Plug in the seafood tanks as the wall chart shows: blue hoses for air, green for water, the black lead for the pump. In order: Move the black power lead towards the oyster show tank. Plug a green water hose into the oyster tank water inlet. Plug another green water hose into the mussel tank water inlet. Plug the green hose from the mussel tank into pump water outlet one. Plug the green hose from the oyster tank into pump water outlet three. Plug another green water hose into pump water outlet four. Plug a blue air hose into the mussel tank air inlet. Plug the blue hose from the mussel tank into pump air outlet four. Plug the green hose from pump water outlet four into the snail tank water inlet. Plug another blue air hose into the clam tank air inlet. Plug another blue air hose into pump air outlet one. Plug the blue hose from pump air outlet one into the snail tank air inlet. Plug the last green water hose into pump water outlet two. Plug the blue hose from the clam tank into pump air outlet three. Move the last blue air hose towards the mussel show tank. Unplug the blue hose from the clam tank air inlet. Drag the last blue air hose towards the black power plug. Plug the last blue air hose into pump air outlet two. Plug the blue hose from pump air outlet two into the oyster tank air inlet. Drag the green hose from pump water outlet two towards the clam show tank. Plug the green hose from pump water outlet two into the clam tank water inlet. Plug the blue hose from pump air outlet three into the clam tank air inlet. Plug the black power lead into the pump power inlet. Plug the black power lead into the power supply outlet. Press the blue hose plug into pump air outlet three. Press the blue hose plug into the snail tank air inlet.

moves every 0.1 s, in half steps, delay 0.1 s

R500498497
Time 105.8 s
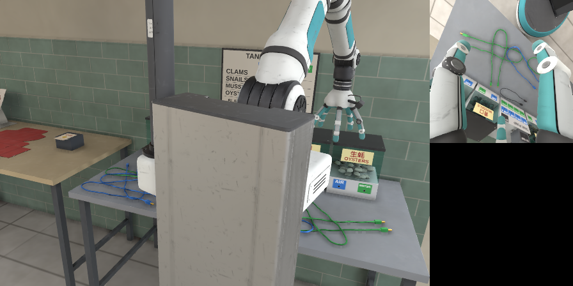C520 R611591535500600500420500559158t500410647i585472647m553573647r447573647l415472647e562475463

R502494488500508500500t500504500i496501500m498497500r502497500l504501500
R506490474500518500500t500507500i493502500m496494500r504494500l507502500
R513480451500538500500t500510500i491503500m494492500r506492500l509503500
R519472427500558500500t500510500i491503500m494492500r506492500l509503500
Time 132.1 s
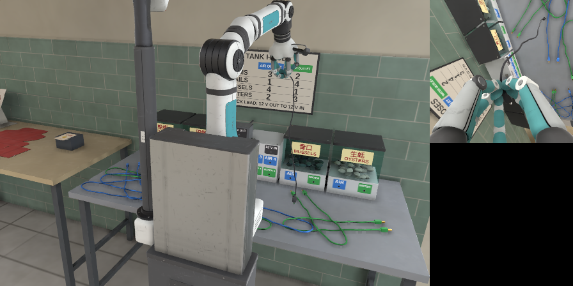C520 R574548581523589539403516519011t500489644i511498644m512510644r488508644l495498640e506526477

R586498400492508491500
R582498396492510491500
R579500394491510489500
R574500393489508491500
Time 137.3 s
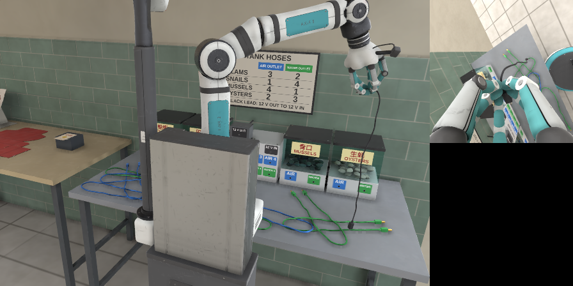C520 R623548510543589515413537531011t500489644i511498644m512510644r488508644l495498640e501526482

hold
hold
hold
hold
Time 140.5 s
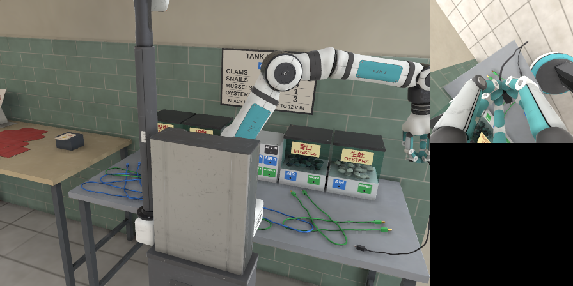C520 R664600489520598503407518531011t500489644i511498644m512510644r488508644l495498640e550535485

R550590540498500512500
R527592552498500512500
R505592556498500512500
R477588559498500512500
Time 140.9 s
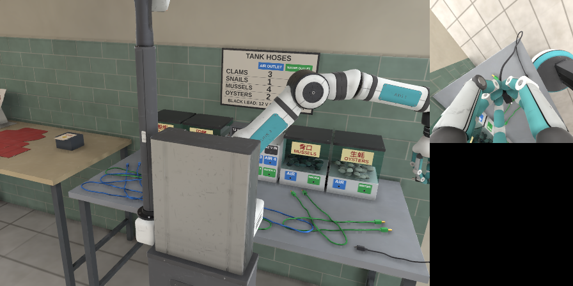C520 R675620496510600502406509532011t500489644i511498644m512510644r488508644l495498640e568547488

R452590557499500510500
R438592550501500508500
R434594541499500507500
R435600531
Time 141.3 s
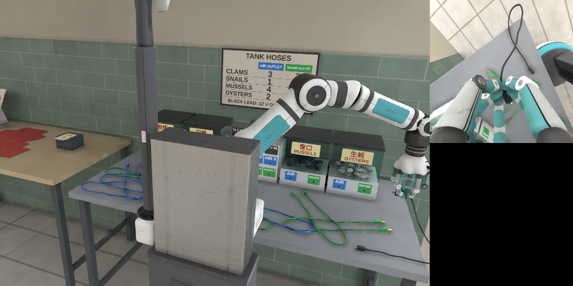C520 R667641509501600501405501532011t500489644i511498644m512510644r488508644l495498640e570549493

R437604523
R440604515
R447602510
R457596508
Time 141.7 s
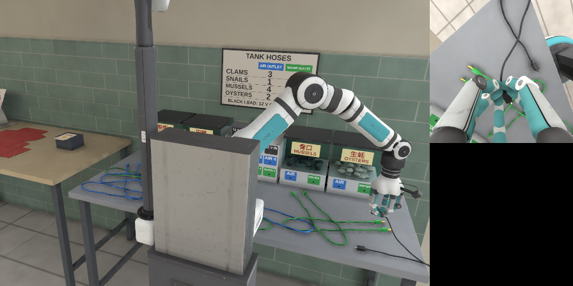C520 R654664514500600500405500532011t500489644i511498644m512510644r488508644l495498640e569548496

R466586506
R477566502
R486548498
R493528499
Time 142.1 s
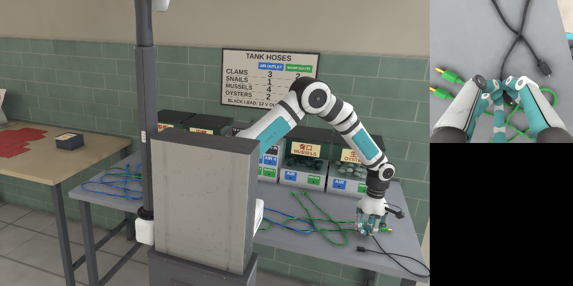C520 R647683516500600500405500531011t500489644i511498644m512510644r488508644l495498640e573553499

R496514499m487488490r514487488
Rt500504496i490502493m491493494r510492492l503501497
Rt500493500i504498499m498503500r501504499l490497503
R498500499t500485503i514495502m504510503r495512502l481494506
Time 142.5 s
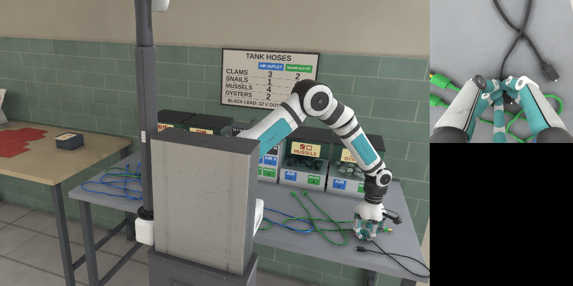C520 R646687516500600500405500532012t500489644i511497644m512510644r487508644l495498640e574554499

Rt500485503i515495503m504512503r497515503l480494507
Rt500486503i513495503m504512503r495513503
Rt500489502i506498501m503510502r498511502
Rt500492502i501499500m502508502r498509502
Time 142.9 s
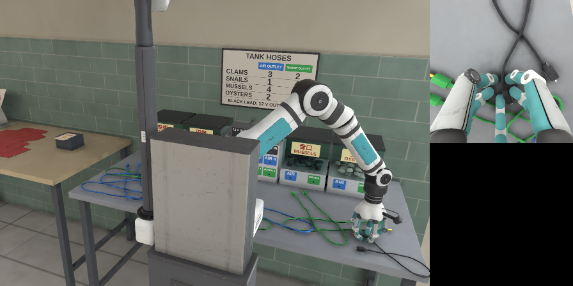C520 R646687516500600500405500532033t500475646i525492646m515519646r484519646l477493646e574554499

Rl497499501
Rt500503499i493502497m497496498r503496498l505502498
Rt500511495i485505493m492487493r509486493l514504493
Rt500517493i479507489m487480489r513480489l521507489
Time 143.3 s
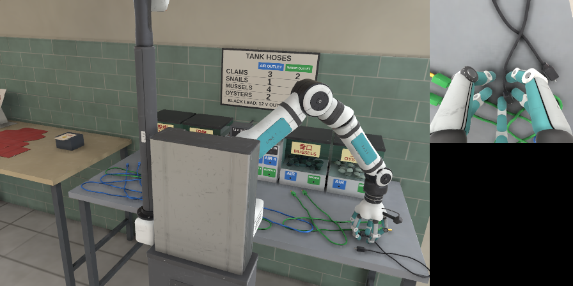C520 R646687516500600500405500532042t500470647i525492646m516523646r484525646l475492646e574554499

Rt500514494i484505491r511484490l517505490
Rt500493504i513496506m503510505r497509504l487496506
Rt500487506i518495508m505514506r496513506l482495508
R497496497t500487506i519495508m505515506r495515506l481495508
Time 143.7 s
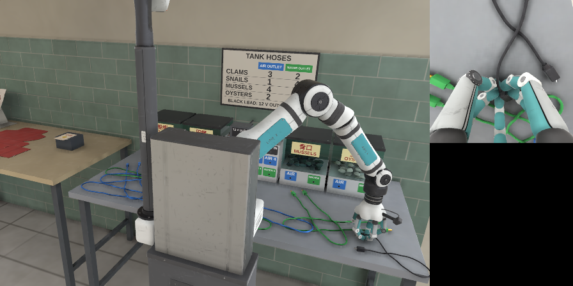C520 R646688516500600500405500532018t500483642i512495640m513511642r487512642l488496640e574555499

Ri507498502m504512504r497511504l493498502
Rt500496502i503499501m503509503r497507503l497499501
R496502499t500498501m502506502r498505502
Ri499500500r498504502l501500500
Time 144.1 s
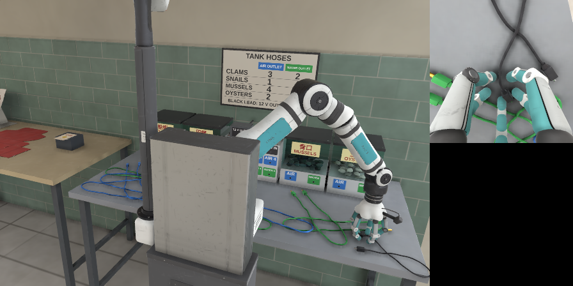C520 R646687516500600500405500532042t500472647i527491647m517524647r484524647l473491647e574554499

Rm501503502
R496500499t500496500i502500500m503505501r497505501l498499500
R496490499t500492500i506499500m506508501r494508501l495498500
R497474500500508500500t500496499m506508500r494508500l495498500
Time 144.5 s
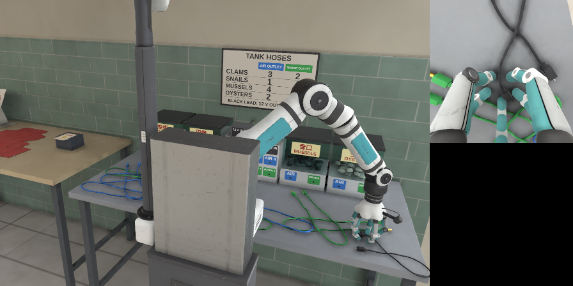C520 R646687516500600500405500532045t500470648i527491647m517526648r483526648l473491647e574554499

R500458503500526500500m502501499r498501499
R504454508500548500500i501499500m499497499r501497499
R509462518500574500500m498496499r502496499
R512474529500590500500m499497499
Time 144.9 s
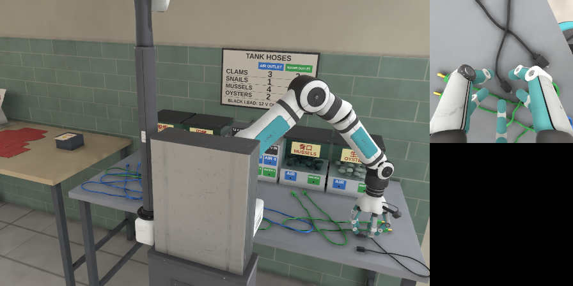C520 R646679517500600500413500550057t500466647i532490647m521531648r478531648l468489647e571551498

R518484538500596500500r501498499
R519490542500596500500
R521492541500596500500
R521492541500596500500
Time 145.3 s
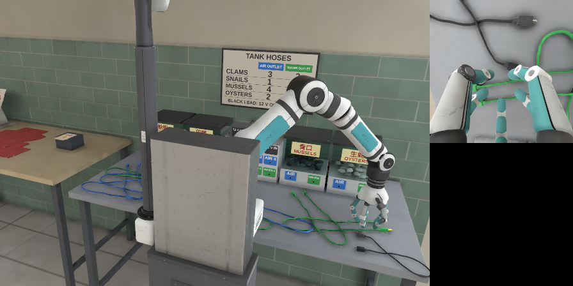C520 R650676524500600500466500594053t500466647i532489647m520528647r480528647l468489647e571552502

R521492541500596500500
R519492542500596500500
R519494542501596498500
R518496541501596498500
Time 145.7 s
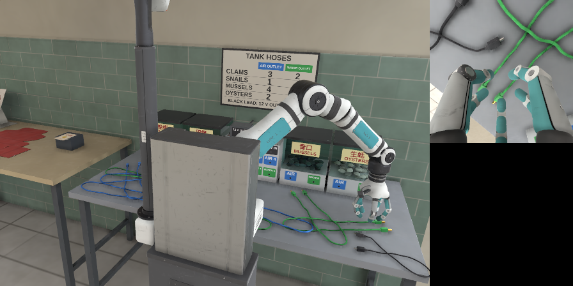C520 R655674534500600500537500593053t500466647i532489647m520528647r480528647l468489647e574556506

R518500541500594500500
R518504538500594500500
R513508532501580498500
R506508521501556498500
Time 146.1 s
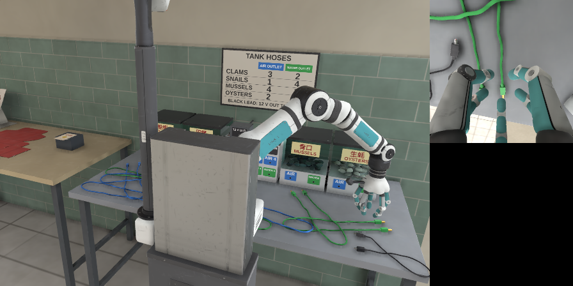C520 R660675543500600500589501545053t500466647i532489647m520528647r480528647l468489647e577562510

R502504510500532500500
hold
R497498500
R497498500
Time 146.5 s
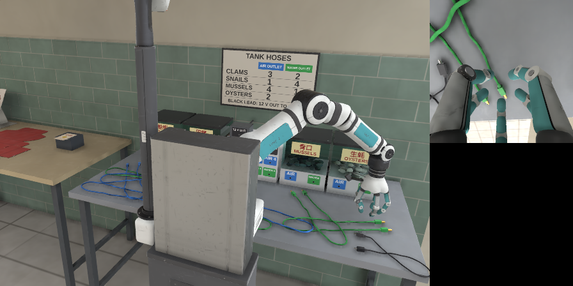C520 R661676546500600499598500519053t500466647i532489647m520528647r480528647l468489647e578564512

Rt500501500i499500500l501501500
R504506493501498498500t500504500i496502500m498497500r502497500l504502500
R513518482501494498500t500505500i495502500m497496500r503496500l505502500
R516532474501490498500t500505500m497496500r503496500
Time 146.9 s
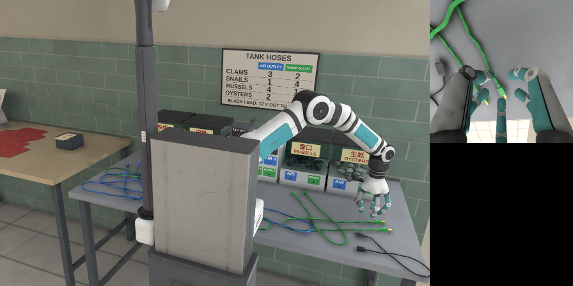C520 R662678545500600500598500520049t500468647i530490647m520527647r481526647l470490647e579565512

R519544474501490498500t500502499i497501499m498498499r502498499l504501499
R513542482500492500500t500507497i489503495m494491496r506492496l511503495
R504528493t500502499i497501499m499498499r501498499l503501499
R498512499501500498500t500506498i492503497m495493497r505493497l508503497
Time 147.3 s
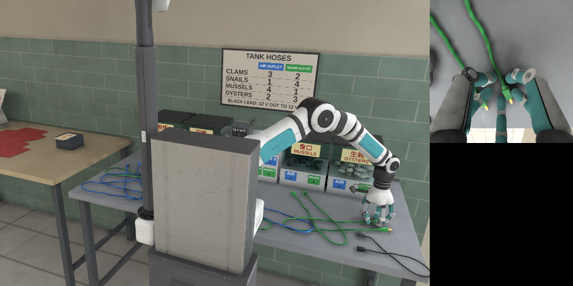C520 R665686541500600500596500526035t500474645i523493644m515521645r485520645l478493645e583570511

Rt500509496i488504494m492489494r508489494l512504494
R498500499t500496502i505498502m502503502r498504502l495498502
R498500499i507498504m503507504r496507504l493498504
Rt500497504r499505504l495498505
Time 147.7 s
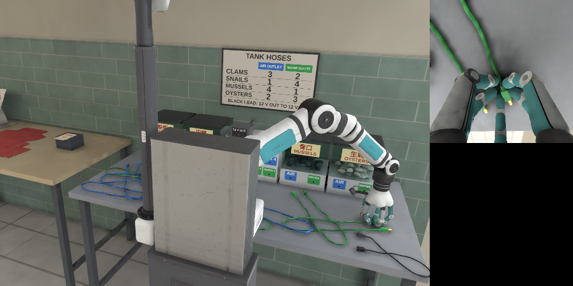C520 R665687541501600501597499526029t500478644i519494643m515517644r486517644l482494643e583571511

Rt500503502i503499502m501504502r503498502l503501502
Rt500508501r505494501l507502501
Rt500510500r507491500l507502500
Rt500505500r504495500
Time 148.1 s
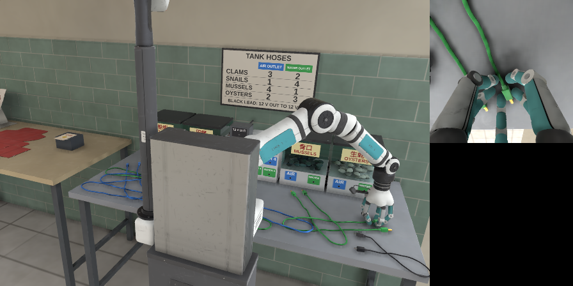C520 R665687541501600501597499526029t500481647i524492647m516523647r488517647l483494647e583571510

Rt500505500r504495500l505502500
Rt500503498i495502498m496495497r503496497l504502497
Rt500508495i486504493m491488493r508490492l512504492
Rt500512492i480507489m486482489r512485487l517506487
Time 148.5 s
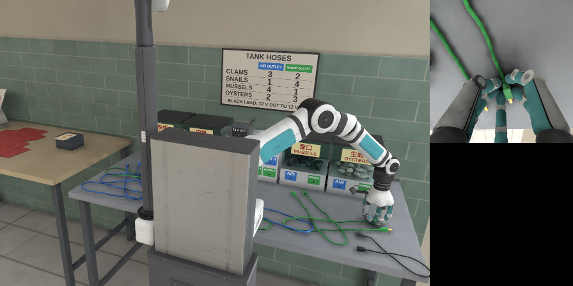C520 R666687541501600501597499526019t500487645i522493646m516521646r491510646l489496645e583571510

Rt500513493i481506489m486482489r513484487l518506488
Rm487484490
Rr513486488l515505490
Ri484504491
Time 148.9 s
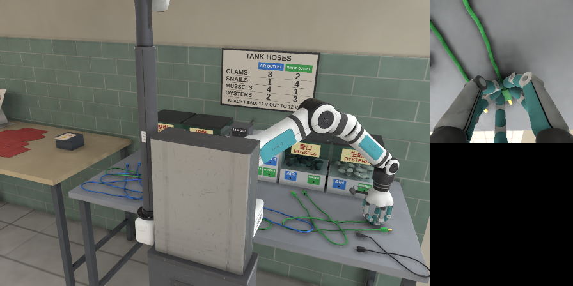C520 R665687541501600501597499526012t500491644i517496643m516512644r491508644l492498643e583571511

hold
Rm487488491r513485488
Rt500507495i487503493m489491493r511489490l511503492
Rt500495499i497499498m495499498r502500497l498499499
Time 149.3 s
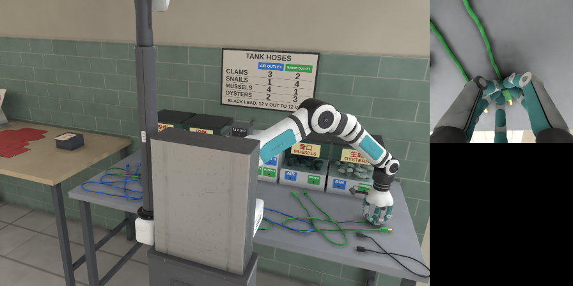C520 R665687541501600501597499526011t500491644i517496644m516512644r491509644l492498643e583571510

Rt500483502i509496502m502508502r494512501l483494503
Rt500480503i512496503m504511503r491516503l479493504
Rt500481503i513495503m504512503r491517503
Rt500485502m502511502r494512502l489497502
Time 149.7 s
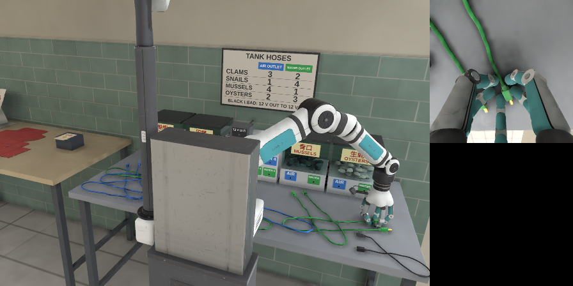C520 R665687541501600501597499526029t500479644i523493645m517517645r487517645l481493645e583571510

Rt500489502i506498502m501509502r498504501l493498502
Rm500507502l494498502
Rt500504499i494502498m495494498r504494498l506502498
Rt500513496i484505493m490485493r509487493l515505493
